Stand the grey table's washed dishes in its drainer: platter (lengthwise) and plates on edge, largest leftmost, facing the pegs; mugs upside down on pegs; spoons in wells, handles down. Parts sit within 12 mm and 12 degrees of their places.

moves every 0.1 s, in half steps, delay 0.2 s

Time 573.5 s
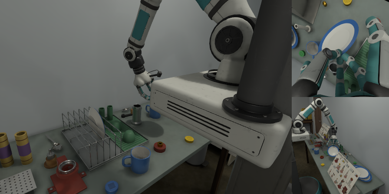C522 R507582466534594505409534475000t500493646i589471645m506506646r494506645l408470644e524441416

R414416478487482536500
R414418473483482538500
R412424466481480540500
R413432460480478541500
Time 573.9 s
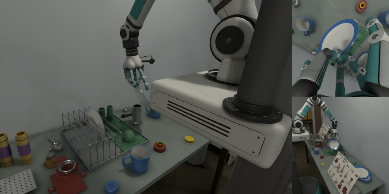C522 R487564461508600499408507461000t500493646i589471645m506506646r494506645l410471645e531431406

R410442452477476542500
R408452447474474543500
R414466447475476542500
R425478452480480537500
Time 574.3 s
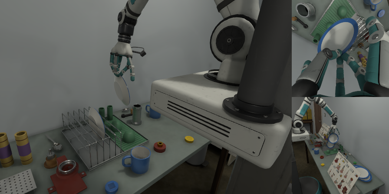C522 R466552450480596482420473447000t500493646i589471645m506506646r494506645l410471645e533428402

R444488463484486528500
R465494476489492519500t500524481m486485487r514486488
R485498489493496510500
R497498497
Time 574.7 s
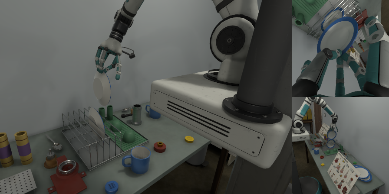C522 R453548442464588468434452443000t500493646i589471645m506506646r494506645l410471645e531430404

hold
hold
R507502499498502504500
R507508499495502507500
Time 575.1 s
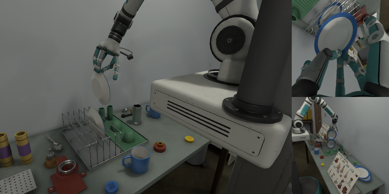C522 R452548441463587467435450443000t500494645i589471645m506506646r494507646l410471645e530430404

R509524500494502508500
R509544500494502508500
R507560499495502507500
R504566500
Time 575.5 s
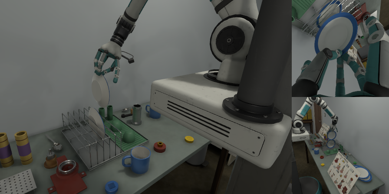C522 R453554441458583464437445446000t500494645i589471645m506506646r494507646l410471645e529433408

R503562499
R503554499
R504550500
R504548500
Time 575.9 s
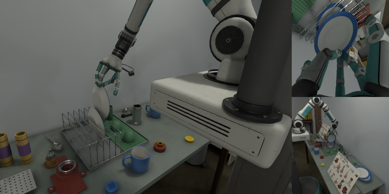C522 R453568441457582463437443447000t500494645i589471645m506506646r494507646l410471645e524439414

R504548500
R504550502503500499500
R504550502503500497500t500523482m485484485r514485486
R503548499
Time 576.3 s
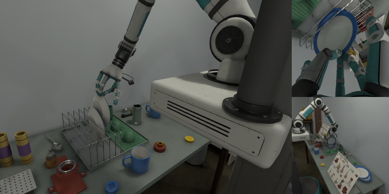C522 R453579441457583464437444446000t500494645i589471645m506507646r494507646l410471645e520445418

R503544499
R504540500
R504532500
R503522499
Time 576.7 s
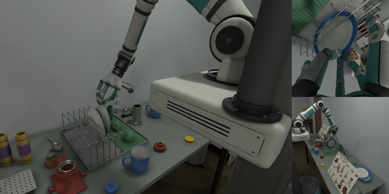C522 R453589441458583464437445446000t500494645i589471645m506507646r494507646l410471645e517452422

R503512499
R502506501
hold
hold
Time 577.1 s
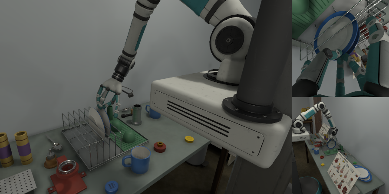C522 R453593441458583465437445446000t500494645i589471645m506507646r494507646l410471645e515454423

hold
Rt500512492m492492493r508492493
R504496500t500500501m500499500r500499500
Rt500499500m500501500r500501500
R506494501m500501500
Rt500500498m500501499r500501499
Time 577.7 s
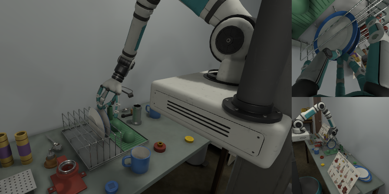C522 R453593441458583465436445446003t500492647i589471645m506507647r494508647l410471645e515454423

R504494502
R504494502t500496499i502499499m502503499r498503499l499500499
R505492502t500492500i512496494m503505500r497504500l488496493
R507486503t500493501i516495491l484495490
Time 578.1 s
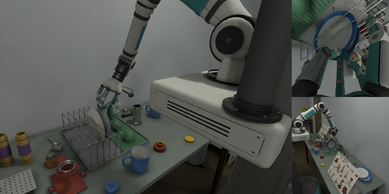C522 R453593441458583465437445446005t500491645i589471645m507509646r493509646l410471645e516454423

R510474507i515495490r498503501l483494488
R514458508i511496491l489497492
R516444509t500499501i509497492m500501500l492498493
R514436508i507498494r500501500l495499496
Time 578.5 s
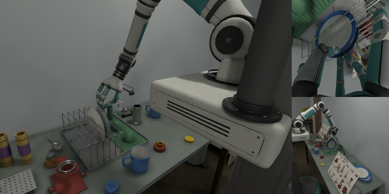C522 R455589443458583465437445446017t500484646i604466636m510513647r490513646l394465635e518450422

R510436507i504499497l498499498
R508448506l496499496
R507464503i501500499l498499498
R504482502
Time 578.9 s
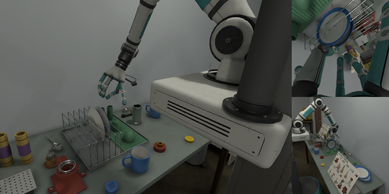C522 R457576444458583465437445446018t500483647i612464630m510514646r490514646l389464631e524442418

Rl498499498
Rl499500499
hold
hold
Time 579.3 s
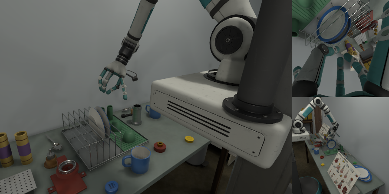C522 R457573445458583465436445446018t500483647i612464629m510514646r490514646l387463629e525441417

Rt500489504m506509504r494509504
Rt500466507m520528507r480528507
Rt500447504m530541505r470541505
Rt500447499m536549497r464549497
Rt500459493m527537493r473536493
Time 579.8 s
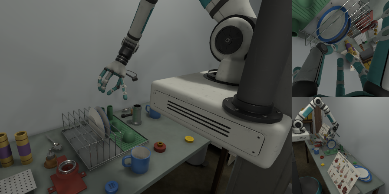C522 R457573445458583465437445446057t500462653i613464629m521529652r479529652l387464629e525441417

Rt500475493
hold
hold
hold
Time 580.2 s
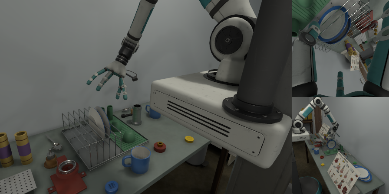C522 R457573445458583465437445446158t500411647i613464629m552571647r448571647l387464629e525441417

R498498499500506496500t500507501m499499500r501499500
R493496497497512492500t500512500m497496500r503496500
R485496495493522486500t500513500m495493500r505494500
R478496495491530481500t500510500m494492500r506492500
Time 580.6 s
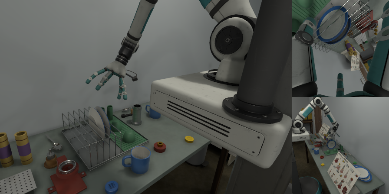C522 R456573444459584465434446448158t500412647i613464629m552572647r448571647l387464629e524441416

R471498492489538476500t500507500m494492500r507492500
R465498489487544475500t500506500m494491500r507491500
R464500488487548475500m494491500r506491500
R464500488490550474500t500504500m494491500r506491500
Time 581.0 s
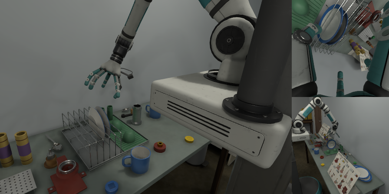C522 R451573443464588468416455470136t500426647i613464629m545562647r455562647l387464629e520442414

R464502487490550474500t500505500m493491500r506491500
R465504485491550476500t500507500m493491500r507491500
R465504485492552479500t500508500m493491500r507491500
R465506485492552479500t500508500m493491500r507491500
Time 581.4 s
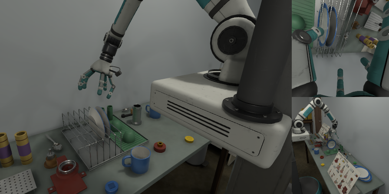C522 R442573441471592473404472507114t500431647i613464629m538551647r463551647l387464629e515444410

R463506484494552480500t500508500m493491500r507491500
R463508484494552480500t500508500m493491500r507491499
R464508482495554482500t500508500m493490496r507490495
R466510483496554483500t500509500m493490491r507490491
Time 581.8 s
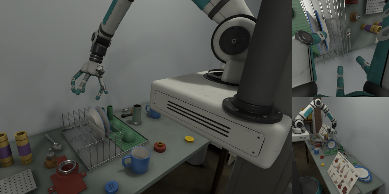C522 R434575437476595478411488544090t500441647i613464629m529541647r471540647l387464629e509447407

R464510482497554486500t500510500m493491488r506491489
R465512480497554486500t500511497m494492489r506492490
R465512480497556486500t500511493m494492494r506492494
R465514480499556487500t500511489m494491497r506492497
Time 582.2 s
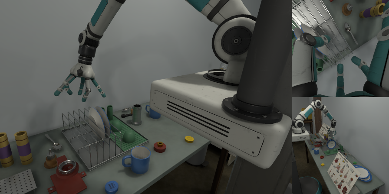C522 R426578434481597484435500576062t500453647i613464629m520528637r479528637l387464629e503450404

R466516478500556489500t500511489m494491499r506492499
R468518477500556491500t500510493m497495500r503496500
R468518477501556492500t500509496m497496500r503496500
R469520476501556492500t500507499m498497500r502497500
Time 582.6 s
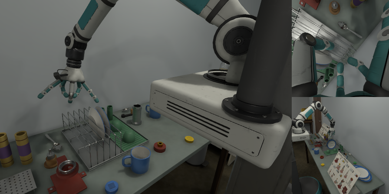C522 R418582429485598490472505596037t500467635i613464629m514519633r486519633l387464629e497455401

R472524475502556495500t500506500
R474528475502556495500t500505500
R476530474502556495500t500501499
R478532475504556495500t500503498i499500501m498497498r502497498l502500502
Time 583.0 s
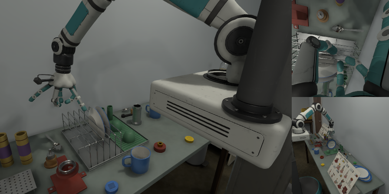C522 R411587424489599497514504599026t500476633i613464629m511516633r488516633l387464629e491462397

R483532475503550497500t500501500i500499500m500500499r500499500l500499500
R487528479503542497500t500501500i500500501m500500499r501499500
R493520486503530499500t500503498i498501502m498498498r502498498l501501501
R498512490502520501500t500506496i494502505m496495497r504495496l505502505
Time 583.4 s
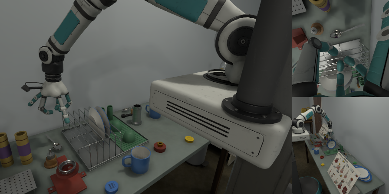C522 R406595419492600503550501586022t500479632i612463629m510514632r489514632l388463630e486469393

R501506494502510501500t500506496i494502505l507503506
Rt500499502i502499498m502503502r498503502l498499498
Rt500497504
hold
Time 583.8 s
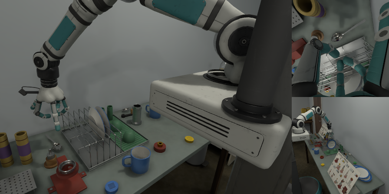C522 R405598418494600506561499579012t500484628i608465633m507510629r492510629l393465634e485471392

hold
Ri501500499
R504496500
hold
